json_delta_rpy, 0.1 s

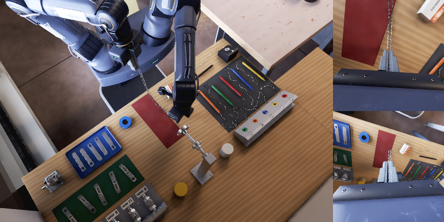R 370 -133 272, 14 7 -99, -41 91 1, 1. L 536 -54 38, -4 -2 -100, -33 94 0, 1. Camera 840 -322 998, -34 23 -91, 58 82 -1

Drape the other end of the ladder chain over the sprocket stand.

{"right": {"position": {"x": 9.6, "y": -11.6, "z": 2.3}, "rotation": {"roll": -0.3, "pitch": 0.7, "yaw": 4.2}, "grip": 0.00}, "left": {"position": {"x": 0.0, "y": 2.6, "z": 15.0}, "rotation": {"roll": -0.7, "pitch": 1.2, "yaw": 3.4}, "grip": 0.00}}
